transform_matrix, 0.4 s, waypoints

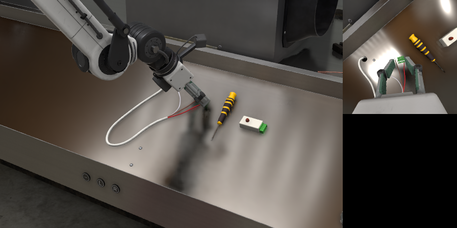R 872 -300 938, 64 -20 -74, -47 -87 -18, 31. Camera -212 -912 1560, 74 47 -47, 54 -84 -1
matrix: 0.604 -0.469 0.644 0.872 -0.460 -0.865 -0.199 -0.300 0.651 -0.176 -0.739 0.938; gripper: 0.031

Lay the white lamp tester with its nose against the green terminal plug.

matrix: 0.593 -0.502 0.629 0.859 -0.527 -0.833 -0.167 -0.305 0.608 -0.232 -0.759 0.958
